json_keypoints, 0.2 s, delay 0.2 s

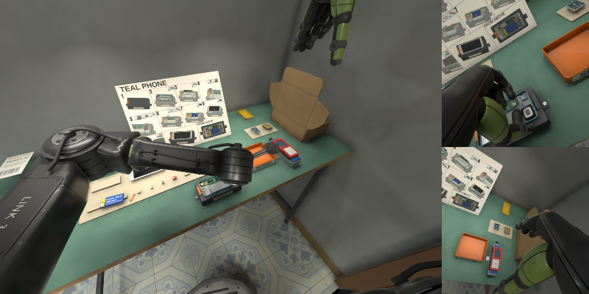R 421 -257 419, 0 0 -100, 100 0 0, 96, tips 15 -12 123, 21 106 124, 4 106 125, -13 107 122, -28 104 102. L 415 -99 67, 7 -17 -98, -97 -25 -3, 9, tips 17 -30 106, 18 -64 107, 6 -43 73, -10 -40 65, -21 -39 58. Base. Head -10 42. Camera 104 -17 484, 73 -12 -67, -17 -99 0
{"right": {"points": [421.1, -257.1, 538.8, 362.8, -256.7, 419.0, 478.8, -256.7, 418.7], "thumb": [15.0, -12.0, 123.1], "index": [21.1, 105.6, 124.2], "middle": [3.9, 106.3, 125.3], "ring": [-12.5, 106.7, 121.6], "little": [-28.2, 104.4, 102.2]}, "left": {"points": [405.8, -78.4, 184.8, 400.7, -102.4, 66.5, 428.4, -95.3, 67.3], "thumb": [17.5, -29.9, 105.7], "index": [18.0, -63.6, 106.8], "middle": [6.2, -43.4, 72.8], "ring": [-10.1, -40.3, 64.8], "little": [-21.2, -39.2, 58.3]}, "base": [0.0, 0.0, 0.000], "head": [-0.166, 0.736]}

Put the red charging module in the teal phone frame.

{"right": {"points": [421.3, -255.9, 539.0, 363.0, -255.7, 419.1, 479.0, -255.7, 418.9]}, "left": {"points": [429.3, -15.2, 200.2, 420.7, -32.2, 80.8, 450.2, -24.4, 81.4], "thumb": [17.5, -28.9, 106.7], "index": [18.0, -65.6, 107.8], "middle": [6.2, -43.4, 74.8], "ring": [-10.1, -40.3, 65.8], "little": [-21.2, -39.2, 59.3]}, "base": [0.0, 0.1, 0.000]}
